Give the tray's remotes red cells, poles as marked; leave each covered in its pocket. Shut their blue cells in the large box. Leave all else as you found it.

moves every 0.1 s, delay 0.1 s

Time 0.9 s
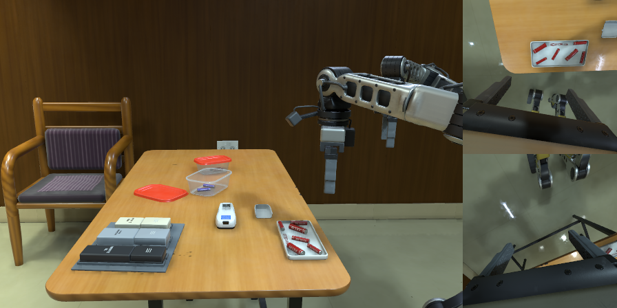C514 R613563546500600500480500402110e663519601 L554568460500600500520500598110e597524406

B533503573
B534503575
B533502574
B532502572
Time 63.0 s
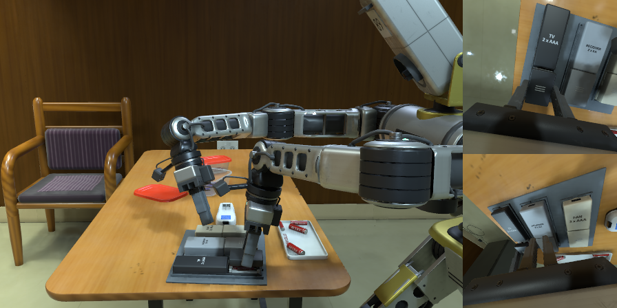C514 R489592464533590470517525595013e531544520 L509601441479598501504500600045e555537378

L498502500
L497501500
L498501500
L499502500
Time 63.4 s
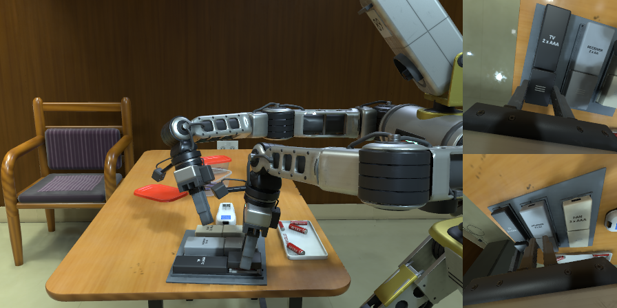C514 R489592464533590470517525595013e531544520 L509602441479598501504500600045e555538378

L500504500
L500506500
L500505500
L500503500
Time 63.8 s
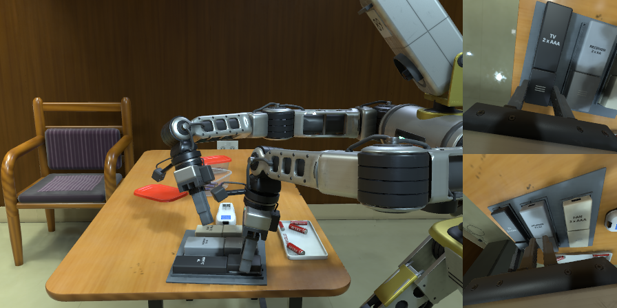C514 R489592464533590470517525595013e531544520 L508604441479598501504500600045e555539378

hold
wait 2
L500503500
L500507500
L500510500
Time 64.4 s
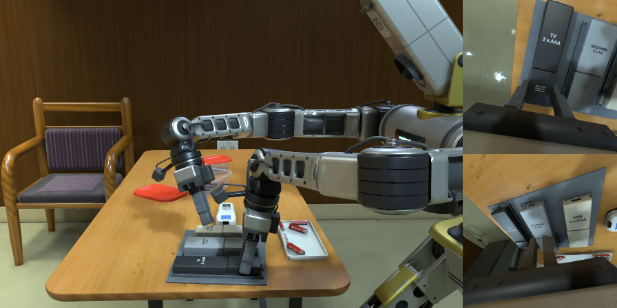C514 R489591464532590470517525595013e531544520 L508605441478598501504500600045e555539378

L500513500
L500514499
L500512499
L500508499
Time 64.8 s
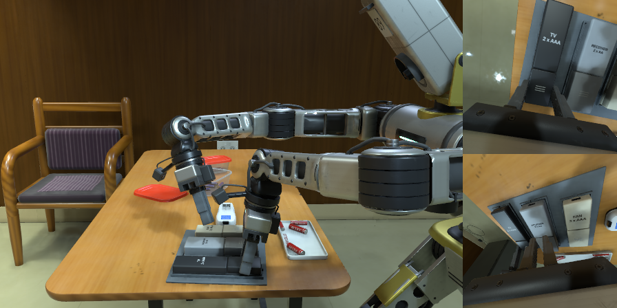C514 R489591464532590470517525595013e531544520 L509605441478598501504500600045e555540378

L500504499
L500501499
L500499500
L500498500
hold
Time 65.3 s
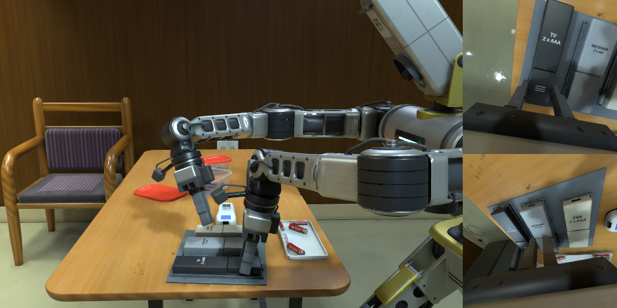C514 R489592464533590470517525595013e531544520 L509605441479598501504500600045e555540378

L500500500
L500502500e500498500
Le500498500
L499501500
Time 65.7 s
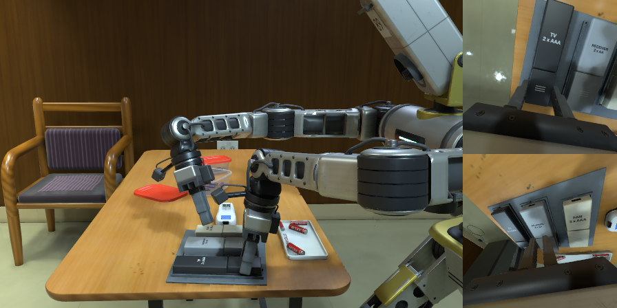C514 R489591464533590470517525595013e531543520 L509605441479598501504500600045e555539378

hold
hold
hold
L500501500500500500516
hold
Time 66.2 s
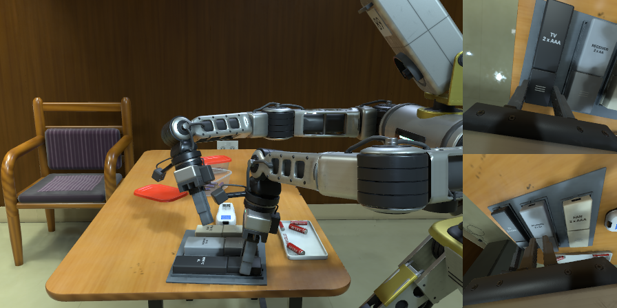C514 R489592464533590470517525595013e531544520 L509605441479598501504500600051e555539378

hold
hold
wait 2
L500491500500500500508
L500482501
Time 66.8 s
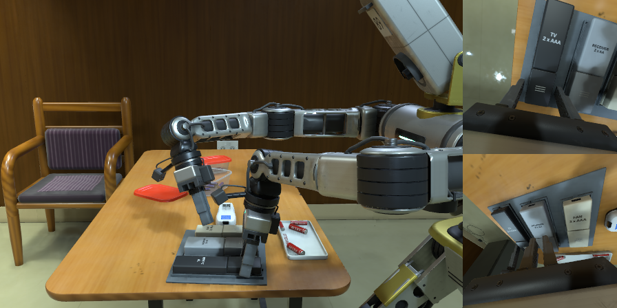C514 R489592464533590470517525595013e531544520 L509605441479598501504500600061e555539378

L500482508500500498500
L501487516500500497500
L501489527500500495500
L501491533499500494500e487495532
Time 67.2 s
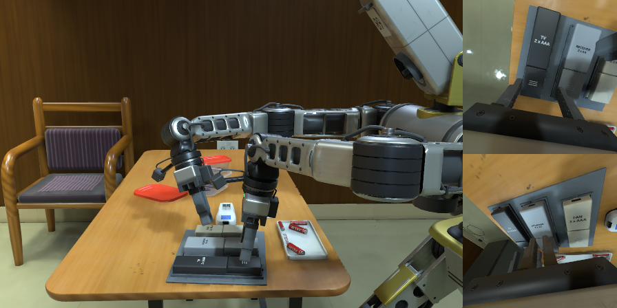C514 R489592464533590470517525595013e531544520 L509598446482598501504500600069e553536381

L500495531500500495500e489494531
L500498522500500496500e493498522
L500499511
L500500504
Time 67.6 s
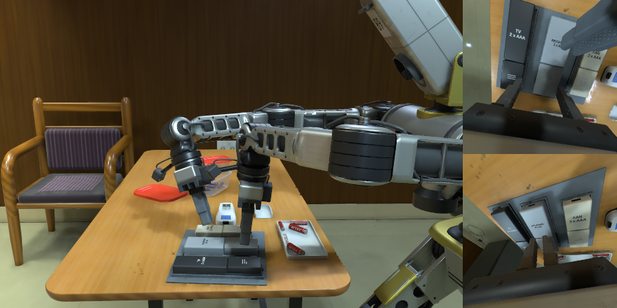C514 R489592464533590470517525595013e531544520 L509595457490599500504500600069e549534393

hold
hold
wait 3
R503508497500501500500 L498506505500501500500
R506515494 L495513510
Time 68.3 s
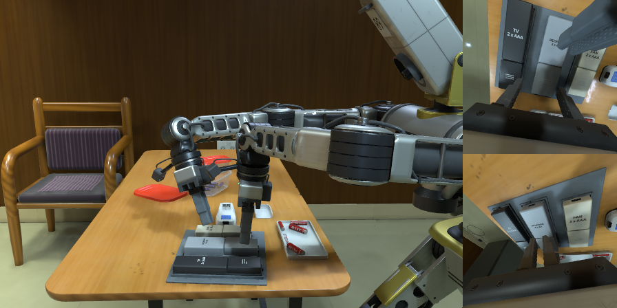C514 R489592464532590470517525595013e531544520 L509596458489599501504500600069e548535394

R506515495 L496517509
R503511497 L498517504
R501510499 L499514501
R500509499 L500511500
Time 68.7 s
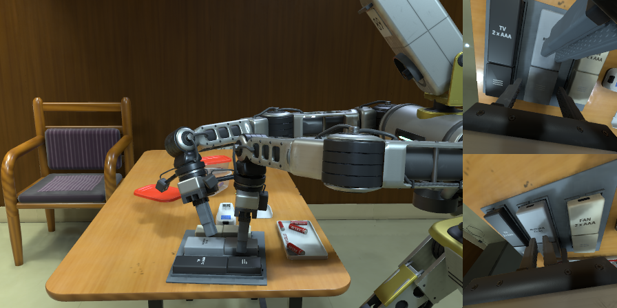C514 R491598462532590470518525595013e531547521 L507603461490599500505500600069e547539398

R500505500
L500502500
hold
hold
L500500500500500500460
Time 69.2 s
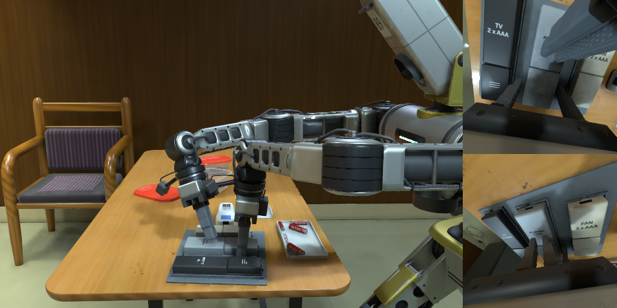C514 R491599462532590470518525595012e532548521 L507605461489599501505500600069e547540398

L500499500500500500460
L500499500500500500460
L500499500500500500490
L500499500500500500490
L500499500500500500490
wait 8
R500503500 L500497500
R500505500 L500495500
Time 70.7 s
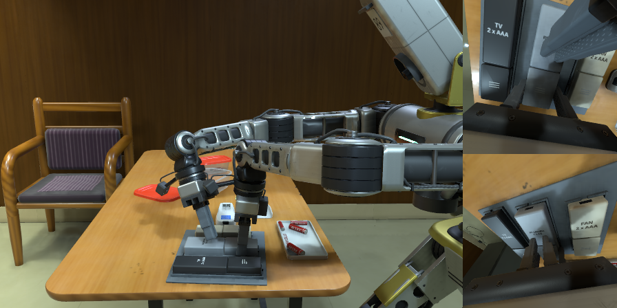C514 R491599462532590470518525595012e531548521 L507605461489599501505500600053e547540398

L500493500
L500493500
L500493499
L500493499
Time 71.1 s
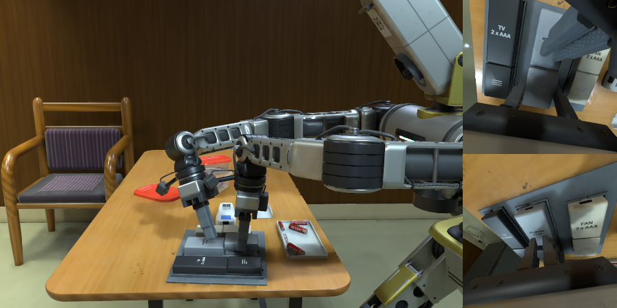C514 R491600462532590470518525595012e532548521 L507602461489599501505500600053e547539398

hold
hold
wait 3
L499501501
hold
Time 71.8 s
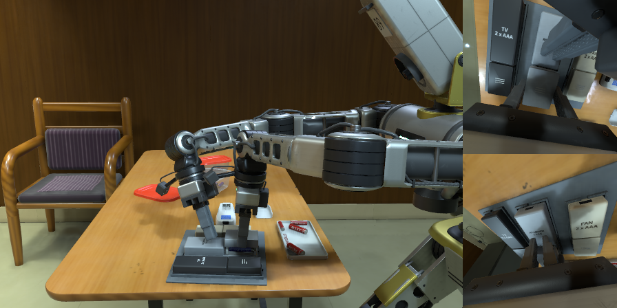C514 R491600462532590470518525595012e532548521 L508600461489599501505500600053e547538397

L499501500
hold
hold
R500505500500500500504 L500491500
R501503500 L501483498
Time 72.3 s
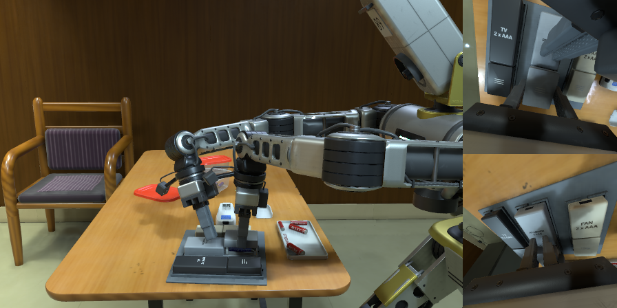C514 R491600462532590470518525595012e532548521 L507600461489599501505500600053e547538398

R501497500 L505485490
R503489499502500501500 L510491479e507492478
R510485491505499506500 L516493466e513490465
R518488484509497512500 L522494456
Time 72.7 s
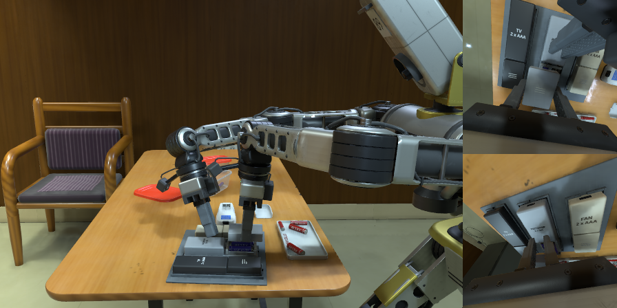C514 R492596461530591472517524596016e531546522 L510594455489599501505500600053e549535392

R526493476514496516500 L525497449
R530496473516496519500 L526501448
R526499476514496516500 L525505450
R518500484510497511500 L522508454
